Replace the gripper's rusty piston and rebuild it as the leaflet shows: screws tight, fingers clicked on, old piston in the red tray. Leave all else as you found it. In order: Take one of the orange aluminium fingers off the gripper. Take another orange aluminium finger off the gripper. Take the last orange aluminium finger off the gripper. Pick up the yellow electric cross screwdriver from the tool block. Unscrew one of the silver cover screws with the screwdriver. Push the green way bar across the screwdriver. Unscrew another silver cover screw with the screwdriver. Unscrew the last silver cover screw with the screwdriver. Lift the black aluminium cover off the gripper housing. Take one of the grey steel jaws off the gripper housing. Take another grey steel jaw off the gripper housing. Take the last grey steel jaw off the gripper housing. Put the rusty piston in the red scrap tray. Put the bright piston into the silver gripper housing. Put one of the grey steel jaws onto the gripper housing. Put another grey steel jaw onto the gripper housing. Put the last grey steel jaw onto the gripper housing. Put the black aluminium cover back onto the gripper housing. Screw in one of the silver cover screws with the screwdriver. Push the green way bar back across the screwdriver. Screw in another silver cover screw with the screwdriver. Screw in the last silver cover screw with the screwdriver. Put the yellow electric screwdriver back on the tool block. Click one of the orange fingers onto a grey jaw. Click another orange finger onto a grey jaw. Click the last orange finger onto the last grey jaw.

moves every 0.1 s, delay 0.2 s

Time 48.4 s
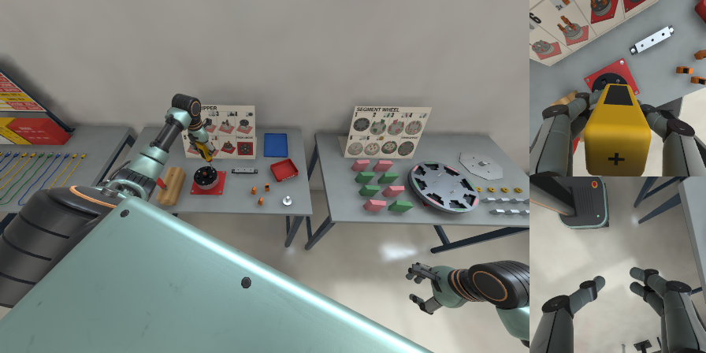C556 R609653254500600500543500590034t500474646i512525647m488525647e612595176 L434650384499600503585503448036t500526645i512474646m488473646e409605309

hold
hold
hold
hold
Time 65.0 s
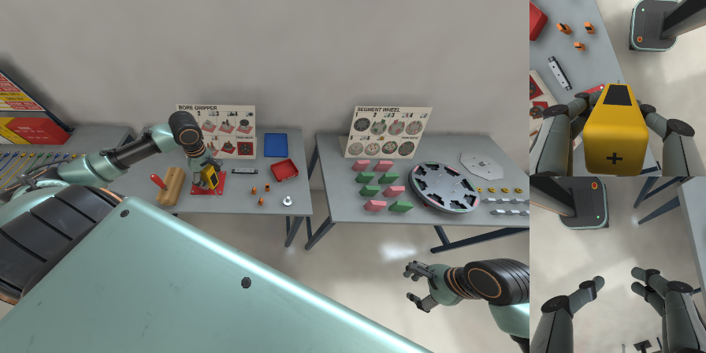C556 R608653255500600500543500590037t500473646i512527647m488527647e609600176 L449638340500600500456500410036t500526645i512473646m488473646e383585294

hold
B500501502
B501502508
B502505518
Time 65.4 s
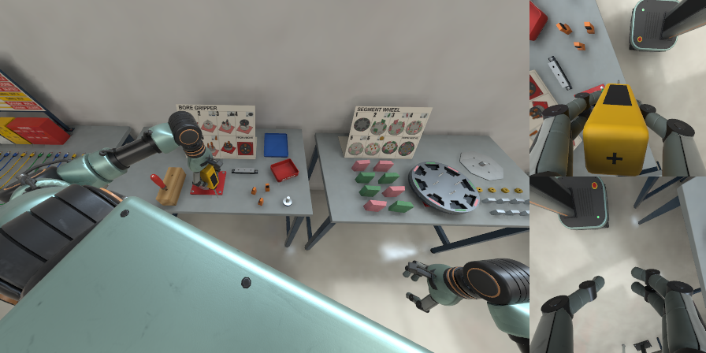C556 R608653255500600500543500590037t500473646i512527647m488527647e609600176 L448638340500600500457500410036t500526645i512473646m488473646e383585294

B502508528
B502510536
B503512545
B504515552
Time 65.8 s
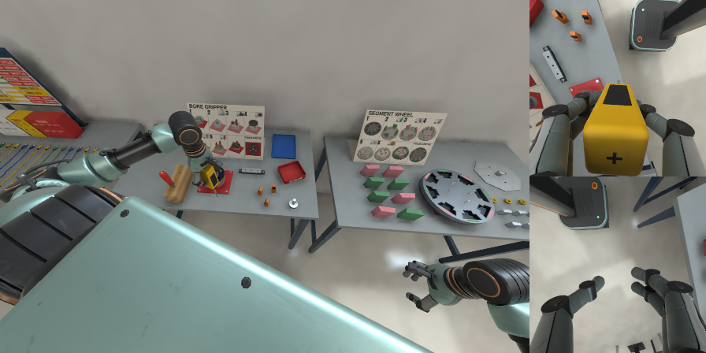C556 R607653255500600500543500590037t500473646i512527647m488527647e608600176 L448638340500600500457500410036t500526645i512473646m488473646e383585295

B504517559
B504518565
B504519571
B505521575
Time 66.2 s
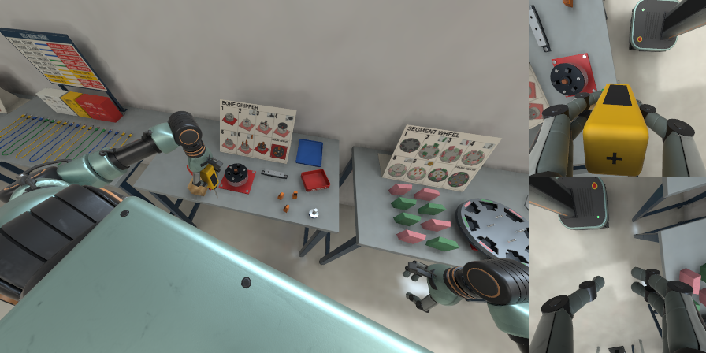C556 R608653255500600500543500590037t500473646i512527647m488527647e609600176 L448638340500600500457500410036t500526645i512473646m488473646e383585294

B505522578
B505523581
B505522580
B505522579
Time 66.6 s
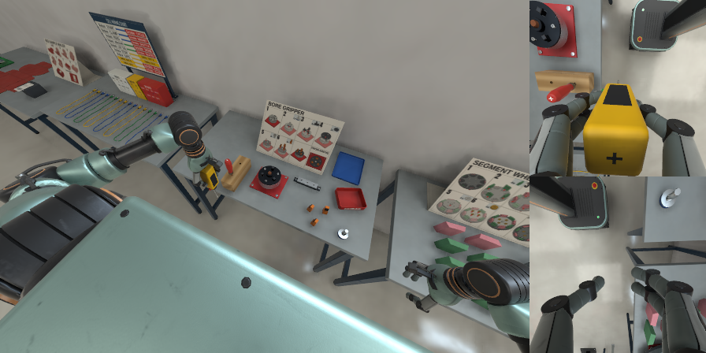C556 R608653255500600500543501590037t500473646i512527647m488527647e609600176 L448638340500600500457500410036t500526645i512473646m488473646e383585294

B504522578
B504522578
B504520573
B505519569
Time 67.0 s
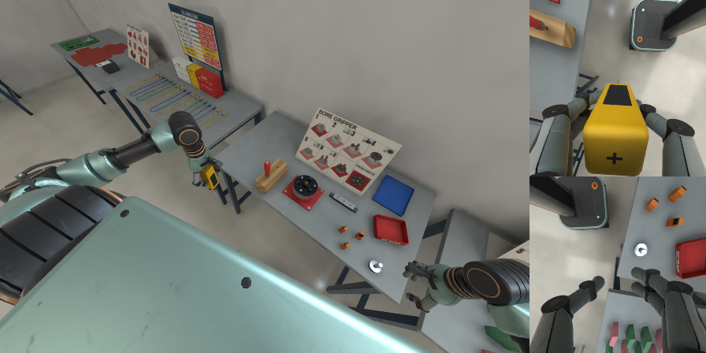C556 R608653255500600500543501590037t500473646i512527647m488527647e609600175 L448638340500600500457500410036t500526645i512473646m488473646e383585294

B504517562
B504515555
B503514550
B503511540
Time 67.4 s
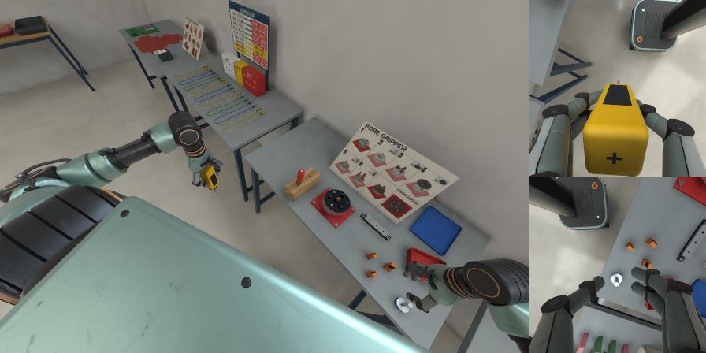C556 R608653255500600499543501590037t500473646i512527647m488527647e609600175 L449638340501600500457500410036t500526645i512473646m488473646e384585294

B502509533
B502506523
B501504514
hold
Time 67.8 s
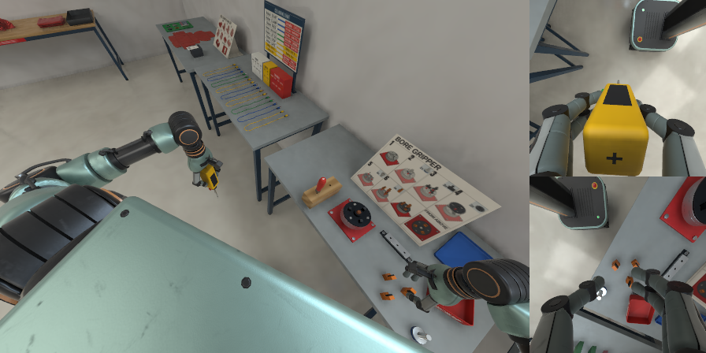C556 R608653255500600499543500590037t500473646i512527647m488527647e610600175 L449638340501600500456500410036t500526645i512473646m488473646e384585294

hold
R501502505500502500500 B500500500
R501505513501504499500
R499508524501507499500
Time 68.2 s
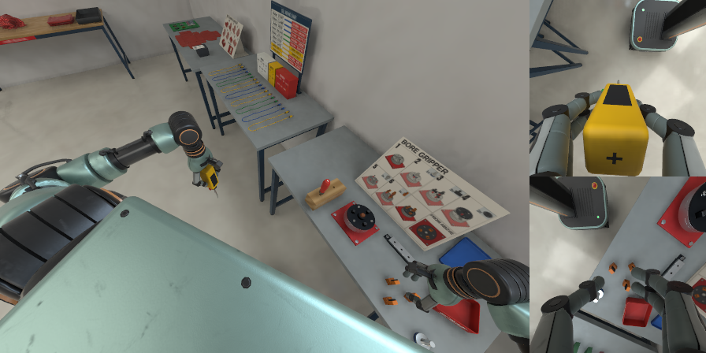C556 R608653256500600500544500590037t500473646i512527647m488527647e607603177 L448638340500600500457500410036t500526645i512473646m488473646e383585295

R498511532501509499500
R498513539501510499500
R499515544501512498500
R499516546501513498500
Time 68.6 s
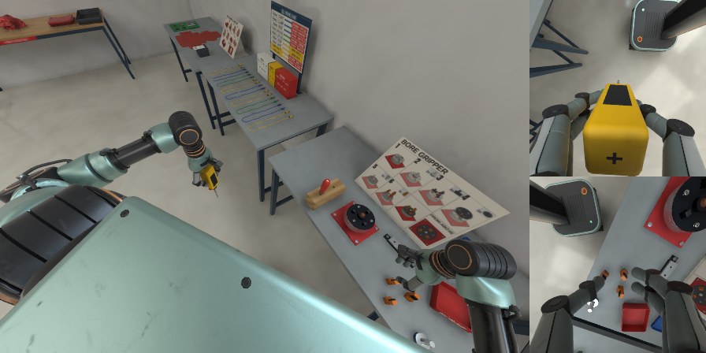C556 R608658270501600501555499583037t500473646i512527647m488527647e590622195 L448638340500600500457500410036t500526645i512473646m488473646e384585294

R498516546501513498500
R499517547501513498500
R499517548502513498500
R500516548502513498500
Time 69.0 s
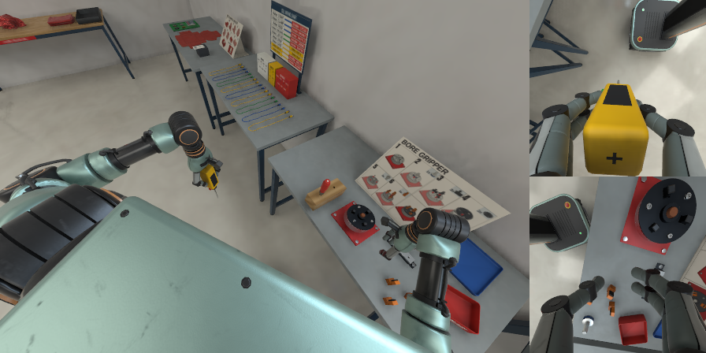C556 R607666291503600501570497571037t500473646i512527647m488527647e575629220 L448638340500600500457500410036t500526645i512473646m488473646e383585294

R500517548502513498500
R500517545503513498500
R500516541503512498500
R501512531502509498500
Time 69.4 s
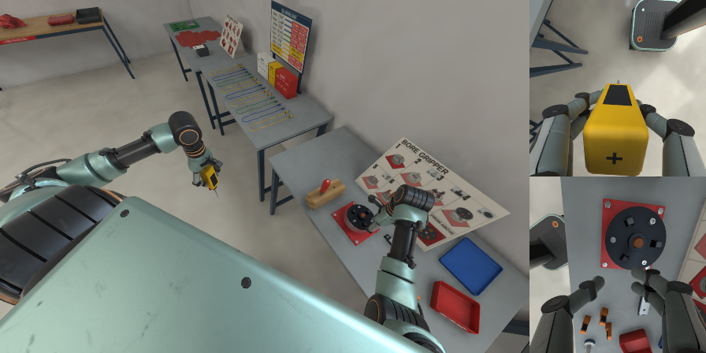C556 R607674311505600502582494556037t500473646i512527647m488527647e570625238 L448638340500600500457500410036t500526645i512473646m488473646e383585294

R501508520502506499500
R501505509
R501501501501502500500
R501500498
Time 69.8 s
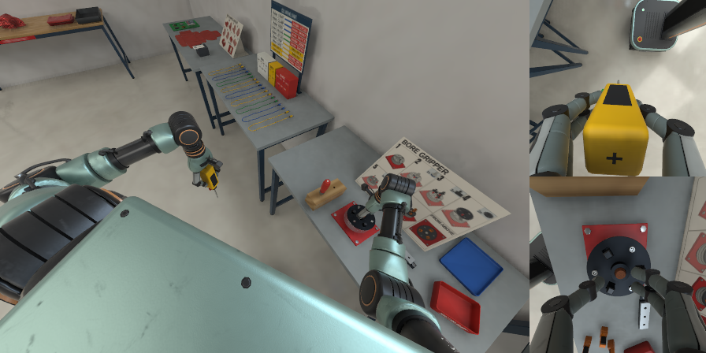C556 R606678322507600504587492548037t500473646i512527647m488527647e570621247 L448638340500600500457500410036t500526645i512473646m488473646e383585294

hold
hold
R502501498
R504504497
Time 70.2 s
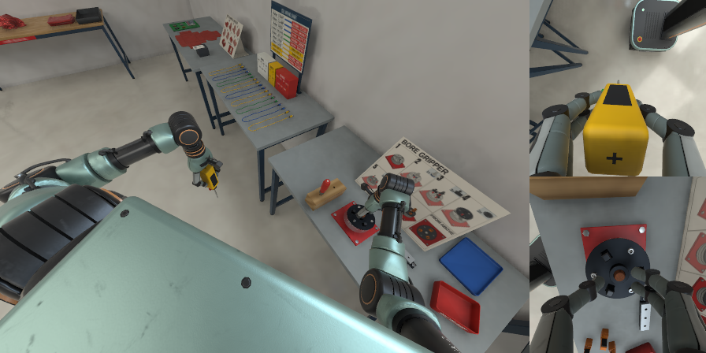C556 R606678322507600504588492547037t500473646i512527647m488527647e570621247 L448638340500600500456500410036t500526645i512473646m488473646e383585294

R504509497500499500500
R503514498
R502514498
R501510498
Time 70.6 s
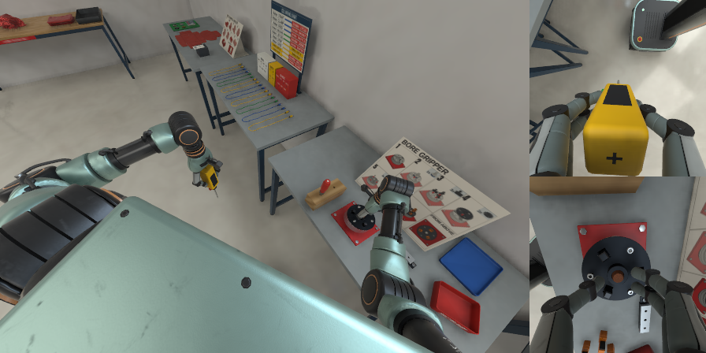C556 R608682322507600503587493548037t500473646i512527647m488527647e571621247 L448638340500600500457500410036t500526645i512473646m488473646e383585294

R500506498
hold
hold
hold
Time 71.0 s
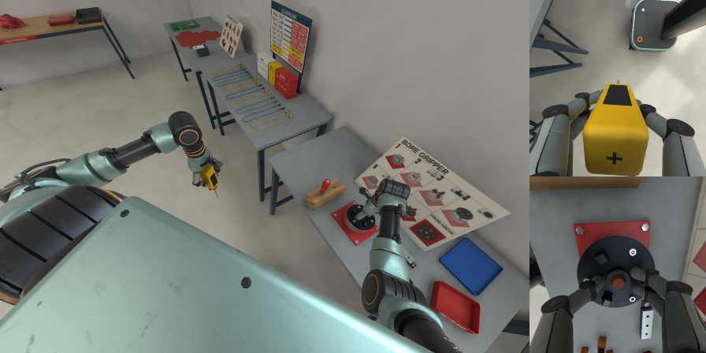C556 R608685322507600504587492548036t500473646i512525646m488526646e571621247 L449638340501600500456500410036t500526645i512473646m488473646e384585294

Rt500502500i500500501m500499501
Rt500505500i500496500m500496500
Ri500496500m500495500
Rt500505500i500495500m500495500
Rt500501500i500500501m500495500
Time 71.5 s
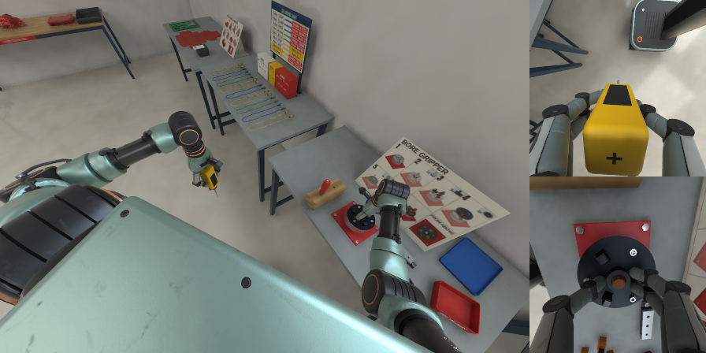C556 R608685322507600504587492548030t500476646i512523646m488523647e571621247 L449638340500600500457500410036t500526645i512473646m488473646e384585294

Rt500506498i500496499m500496499
Rt500516494i500488496m500489496
Rt500525490i500481493m500482493
Rt500525489i500481493m500482493
R501496499t500522491i500482494m500483494
R501491499
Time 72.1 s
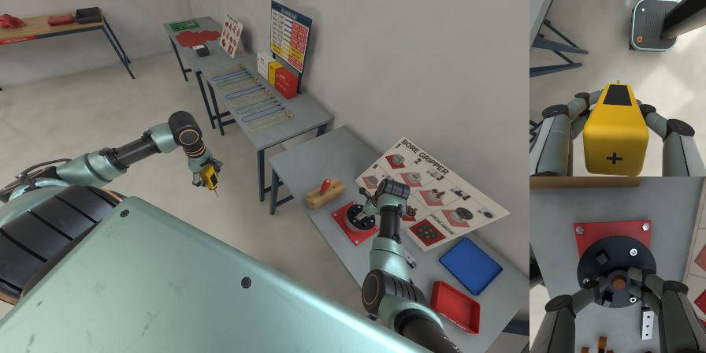C556 R608685321507600504587493548025t500479645i512521646m488520646e571621247 L449638340500600500457500410036t500526645i512473646m488473646e384585294

R501483499
R500478499t500523490i500481493
R502479496501497500500t500524489i500480492m500481493
R504486492500493500500t500524490i500480493m500482493
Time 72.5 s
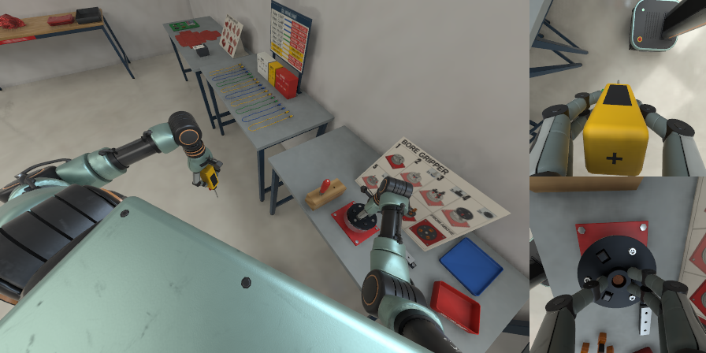C556 R608680321507600504587492548025t500479645i512521646m488520646e570621246 L448638340500600500457500410036t500526645i512473646m488473646e383585294

R508492484499484500500t500521491i500482493m500484494
R513493476500474500500t500524490i500480493m500482493
R518495466500465501500m500481493
R520499462499460501500i500480492
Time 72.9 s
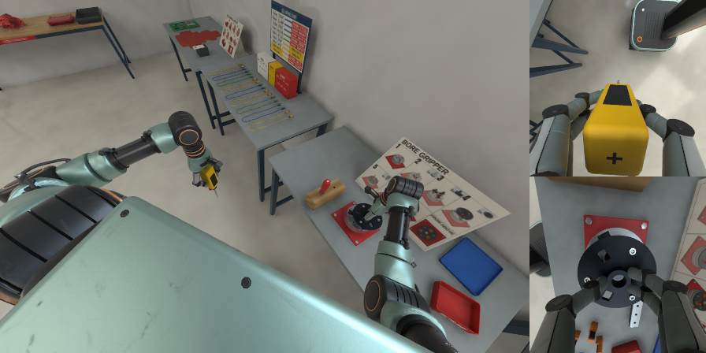C556 R611675315506600505573492568025t500479645i512521646m488520646e573623240 L448639340500600500457500410036t500526645i512473646m488473646e383585294

R521505460499458501500
R520512462500459501500
R518522465500462500500
R516531470501467500500
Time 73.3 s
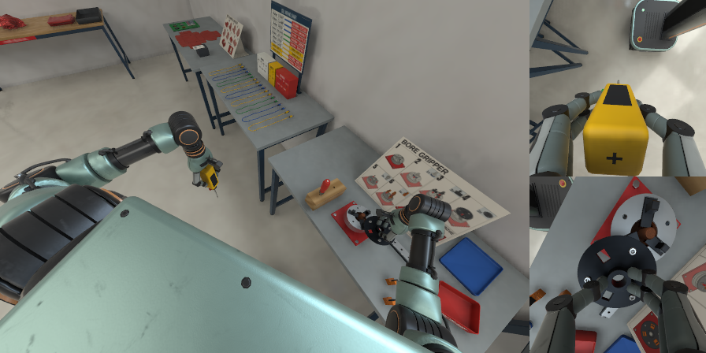C556 R619678300501600506521494598024t500479645i512521646m488520646e582625225 L448638340500600500456500410036t500526645i512473646m488473646e383585294

R513537474501472500500
R511537479501477500500
R508529484501483500500
R505520489501489500500
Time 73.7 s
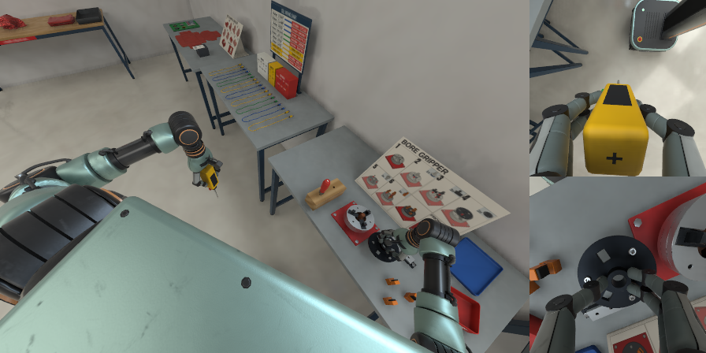C556 R625693289498600507478492597024t500479645i512521646m488520646e586625216 L448638340500600500457500410036t500526645i512473646m488473646e383585294

R503515494500494499500
R501512497
R499507499
R499502499
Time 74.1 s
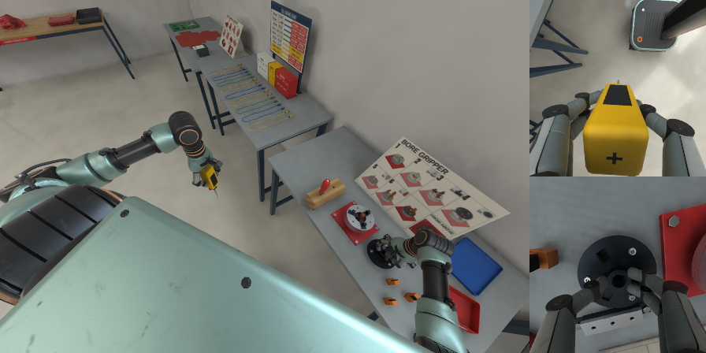C556 R627702286497600507468493594024t500479645i512521646m488520646e586625216 L448638340500600500457500410036t500526645i512473646m488473646e383585294

hold
hold
R500501499t500516494i500487496m500488496
Rt500504499i500497499m500497499
Rt500499500i500501500m500501500
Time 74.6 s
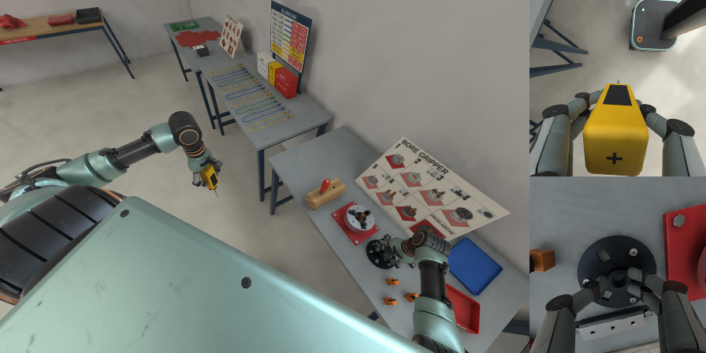C556 R627702286498600507468493594025t500479645i512521646m488520646e586625217 L448638340500600500457500410036t500526645i512473646m488473646e383585294

R500499499t500498500i500502500m500502500
R500491499t500497500i500503500m500503500
R500482499501499501500t500497500i500503500m500503500
R497480503501495500500
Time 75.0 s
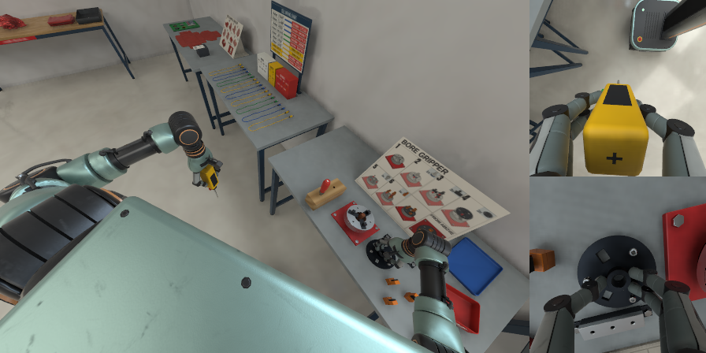C556 R627701286497600507468493594030t500476645i512524647m488523646e586625216 L448638340500600500457500410036t500526645i512473646m488473646e383585294

R494482507499489499500m500503500
R489477517498479499500t500499500
R484470526498471499500t500499500
R480467532498464499500
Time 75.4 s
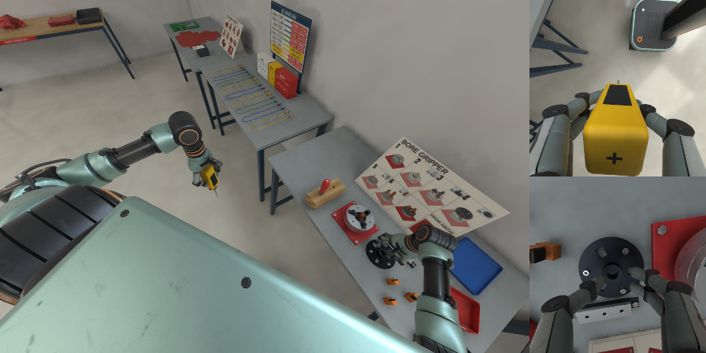C556 R624692290497600506452493587035t500474645i512526647m488526647e586625219 L448638340500600500457500410036t500526645i512473646m488473646e383585295

R478470533498460500500
R477476535498458500500
R477483536498457500500
R476490538498455501500
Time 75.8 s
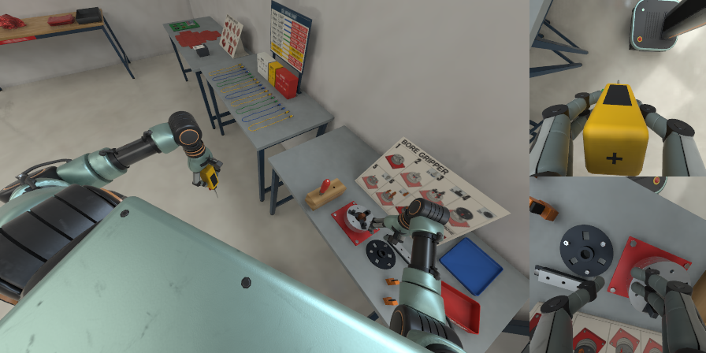C556 R615680305496600501411496546036t500473645i512526647m488526647e580624234 L448638340500600500457500410036t500526645i512473646m488473646e383585294

R476495538498454502500
R477499535498457502500
R479501531499462502500
R486503521500473502500
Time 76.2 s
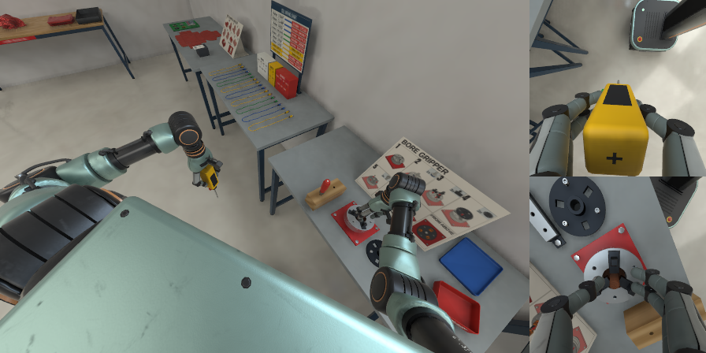C556 R604677321495600494402494481036t500473645i512526647m488526647e574617252 L448638340500600500457500410036t500526645i512473646m488473646e383585294

R492503512500483501500
R497502504500492500500
hold
hold
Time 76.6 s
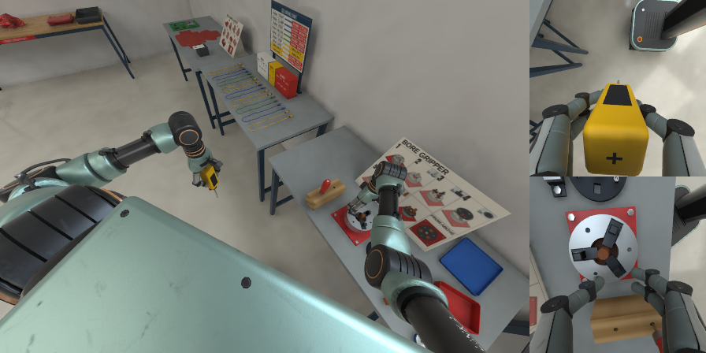C556 R600679328495600491412492454036t500473645i512526647m488526647e573612260 L449638340500600500457500410036t500526645i512473646m488473646e383585294

hold
R500507498t500504500i500496500m500496500
R499515498i500495500m500495500
R500516498t500504500i500495500m500495500
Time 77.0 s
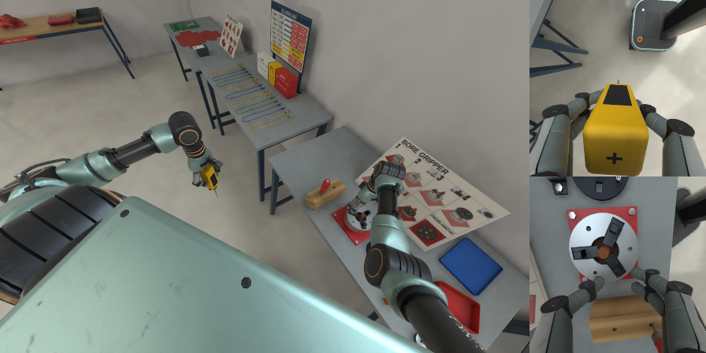C556 R600680328495600492411492454035t500474645i512525647m488526647e573612260 L448638340500600500456500410036t500526645i512473646m488473646e383585294

R501513498t500504500i500495500m500495500
R501507498t500504500i500496500m500495500
Rt500502500i500498500m500498500
R500499498501500500500t500510497i500492498m500492498
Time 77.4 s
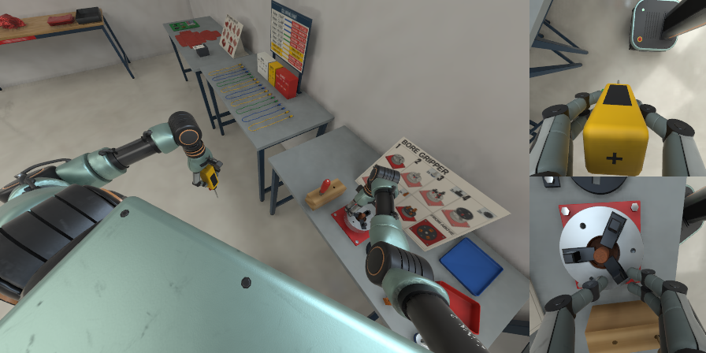C556 R600686328495600492411492454023t500479645i512519647m488520647e573611260 L448638340500600500457500410036t500526645i512473646m488473646e383585294

Rt500502499i500498499m500498499
Rt500509497i500493498m500493498
Rt500500502i500498501m500499501
Rt500501502m500498501
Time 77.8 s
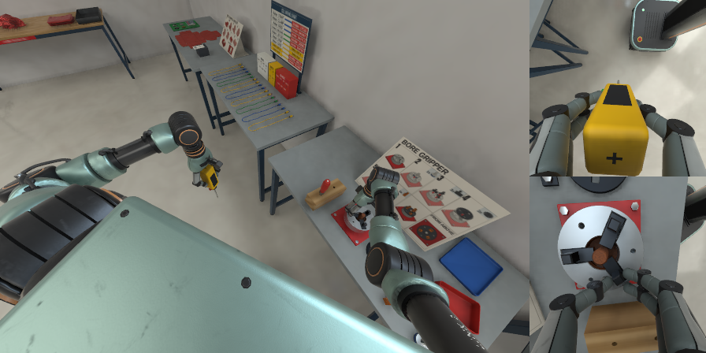C556 R600686328495600492411492454013t500485643i512515645m488515645e573611260 L449638340500600500457500410036t500526645i512473646m488473646e383585294

Rt500500502i500498501m500498501
Rt500503501i500496501m500496501
Rt500504500i500495500m500496500
Rt500505500i500500499m500495500
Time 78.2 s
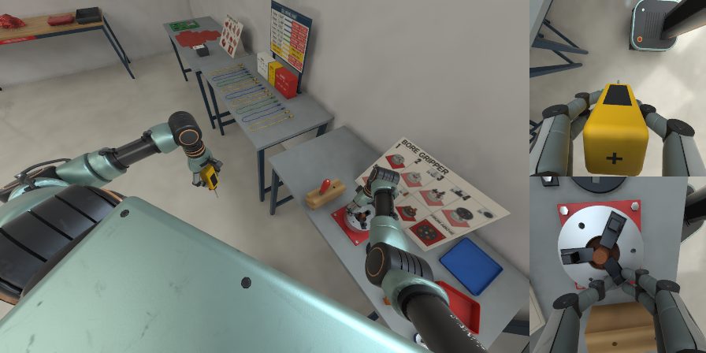C556 R600686328495600492411492454008t500487645i512512647m488512646e573611260 L448638340500600500457500410036t500526645i512473646m488473646e383585294

Rt500500499i500501499m500495500
Rm500495500
Rt500504499i500496499m500499499
Rt500510497i500492498m500496498
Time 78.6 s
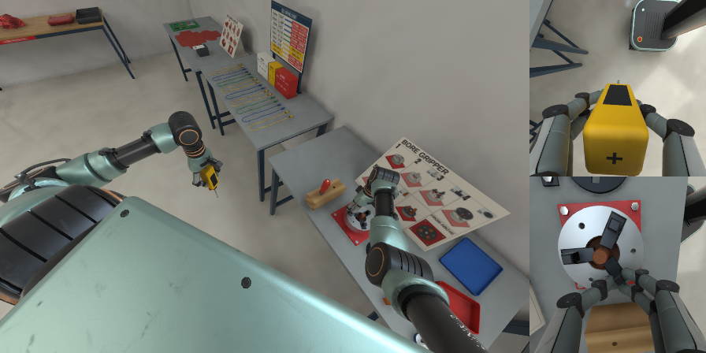C556 R600686328495600492411492454005t500488645i512513647m488506647e573611260 L448638340500600500457500410036t500526645i512473646m488473646e383585294

Rt500511496i500490497m500496497
Rt500507497i500492497m500498498
Rt500507497i500491497m500499499
hold
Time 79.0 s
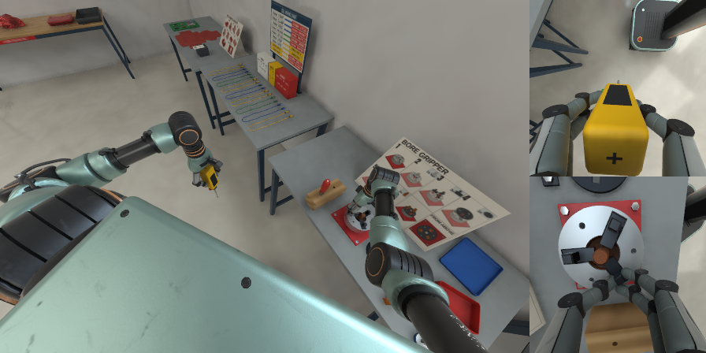C556 R600686328495600492411492454000t500491645i512513647m488503644e573611260 L448638340500600500457500410036t500526645i512473646m488473646e383585294

R500498499m500499500
R500497499i500490496
R500495499t500508497
R500490498
R500485498
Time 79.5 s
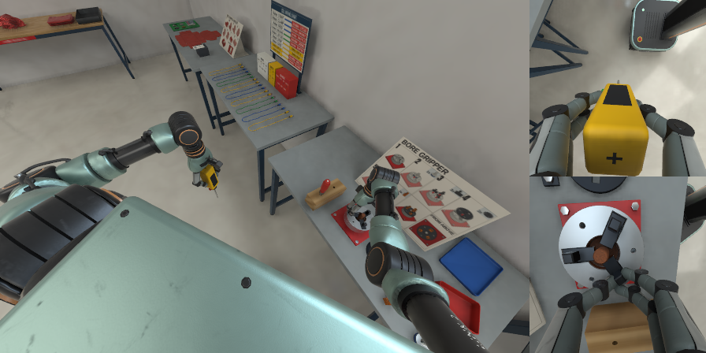C556 R600686328495600492411492454000t500491645i512513647m488503644e573611260 L448638340500600500457500410036t500526645i512473646m488473646e383585294

R499478499
R498475499t500509496i500489496m500498499
R499480496500501500500t500510495i500488495m500497499
R501487490500503500500t500511494i500487494m500496498
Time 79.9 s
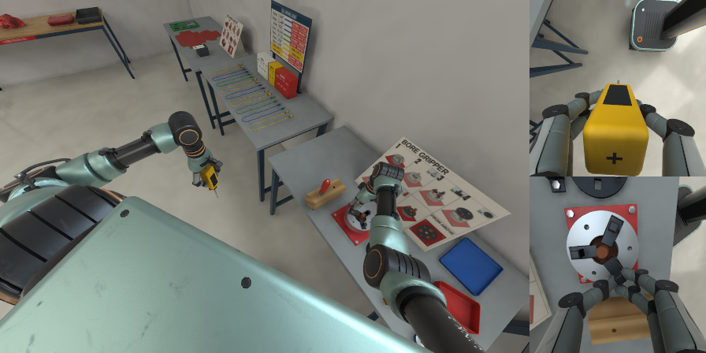C556 R599677328496600493411493454000t500491645i512513647m488502644e572613259 L448638340500600500457500410036t500526645i512473646m488473646e383585294

R504491477500505500500t500512494i500486494m500496498
R506492465500508501500
R508497455500511501500t500511495i500485494
R508501450500512500500
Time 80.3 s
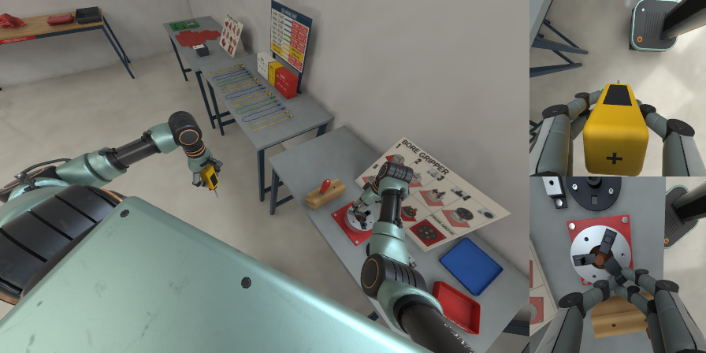C556 R600673320495600493408493461000t500492645i512513647m488501643e571618251 L449639340500600500457500410036t500526645i512473646m488473646e383585294

R508507450500512500500
R508513451500512500500
R508519452499512500500
R508523455499511501500
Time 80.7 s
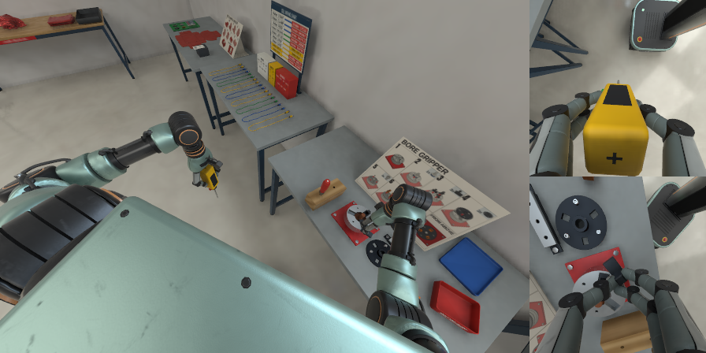C556 R604676299494600495403493479000t500492645i512513647m488501643e572627231 L448638340500600500456500410036t500526645i512473646m488473646e383585294

R508526454500511501500
R508526456500511500500
R507526459500510500500
R505525467500508500500
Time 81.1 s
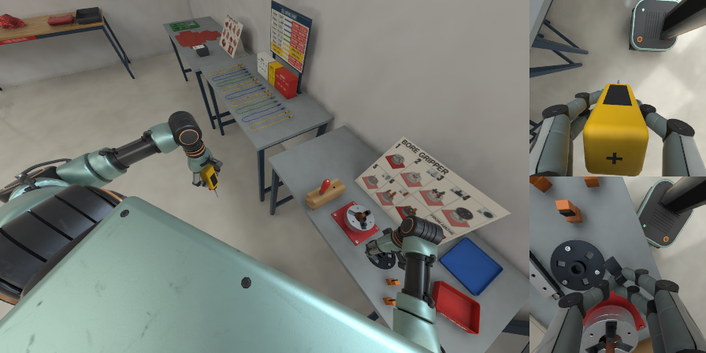C556 R607687280493600495400492496000t500492645i512513647m488501643e576629211 L448638340500600500457500410036t500526645i512473646m488473646e383585294

R503521477500505500500
R502515488500503500500
R501513494
R500511498
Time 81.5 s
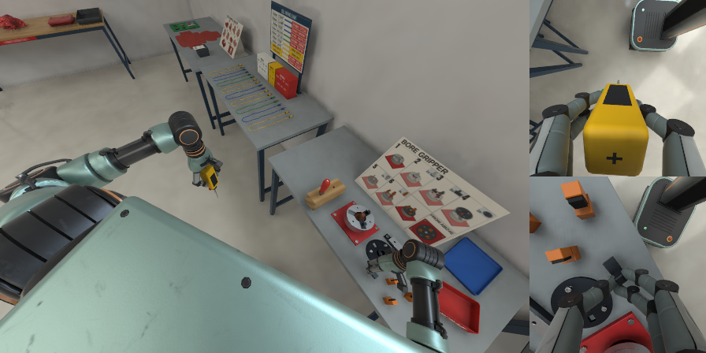C556 R608697270492600496400492504000t500492645i512513647m488501643e578628202 L448638340500600500456500410036t500526645i512473646m488473646e383585295

R500506499
R500501499
hold
hold
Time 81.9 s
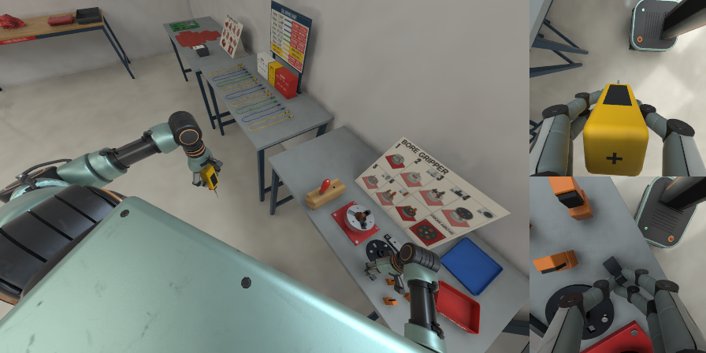C556 R608700269492600496400492505000t500492645i512513647m488501643e577628202 L448638340500600500457500410036t500526645i512473646m488473646e383585294

R500500499t500505497i500492497m500498499
Rt500499500i500499500m500499500
Rt500499500i500502500m500502500
R501498499t500498500i500503500m500503500
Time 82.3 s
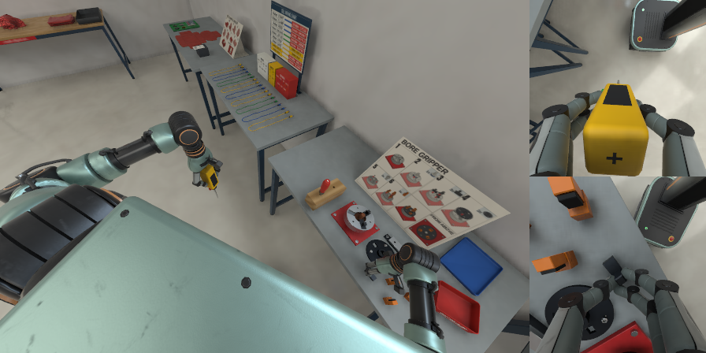C556 R608700269492600496400493505000t500491645i512513647m488501643e577628202 L448638340500600500456500410036t500526645i512473646m488473646e383585294

R500489499t500497500i500504500m500505500
R500481499500501500500t500491500i500507500m500512502
R501482503500504500500t500489500i500509499m500516502
R502485509500508500500t500491500i500505499m500514502
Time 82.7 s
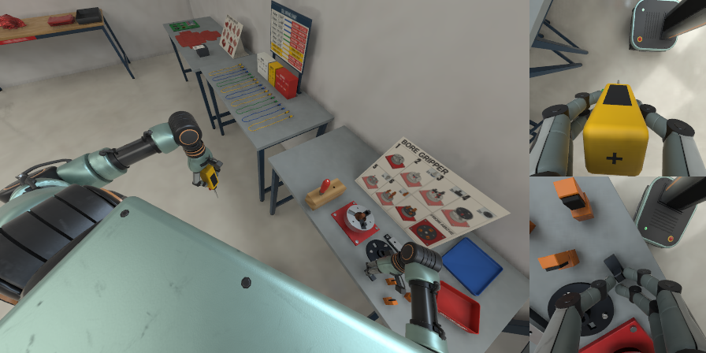C556 R608696269492600496400493505008t500486645i512518647m488506644e578628201 L448638340500600500457500410036t500526645i512473646m488473646e383585294

R504483521500517499500m500509502
R506479533500527499500m500505501
R507478542501534499500i500499500
R507479546501537499500t500499500
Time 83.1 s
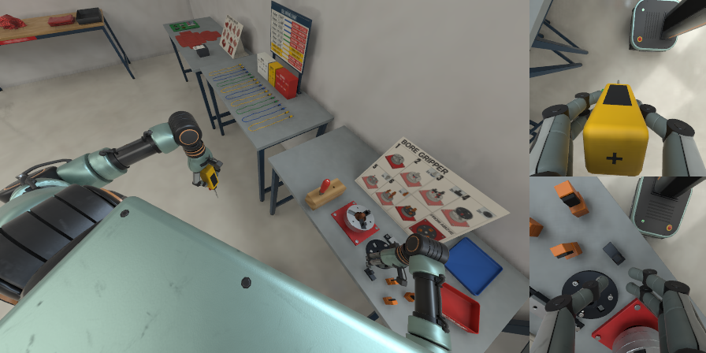C556 R610689279493600498405494530026t500478645i512523646m488520646e579628209 L448638340500600500457500410036t500526645i512473646m488473646e384585295

R508479549500540499500m500501500
R508481548500540500500
R508485548501540500500
R508489549501541500500
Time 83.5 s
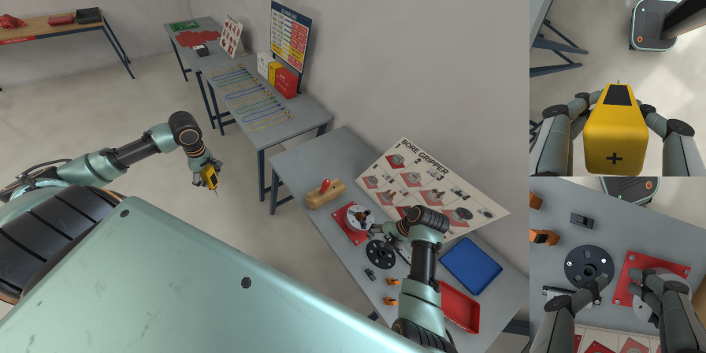C556 R613680300494600502438494578028t500477645i512522646m488522646e580625228 L448638340500600500457500410036t500526645i512473646m488473646e383585294

R508494548501540500500
R507499542502535501500
R505502529502525501500
R504503516501515500500
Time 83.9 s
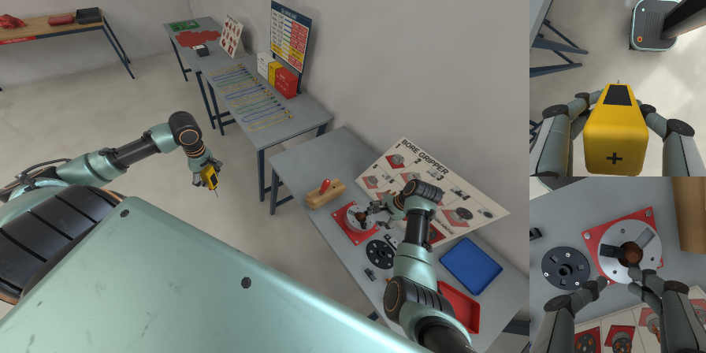C556 R617678321495600506490493599028t500477645i512522646m488522646e582617247 L448638340500600500457500410036t500526645i512473646m488473646e383585294

R502501506501507500500
hold
hold
hold
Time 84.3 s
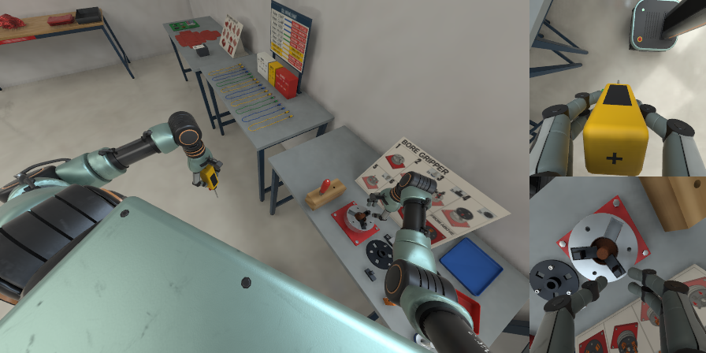C556 R618679326496600508505493600028t500477645i512522646m488522646e583615251 L448638340500600500457500410036t500526645i512473646m488473646e383585294

R501508499t500503500i500496500m500496500
R501517499t500504500
R500518498
R500513498t500503499
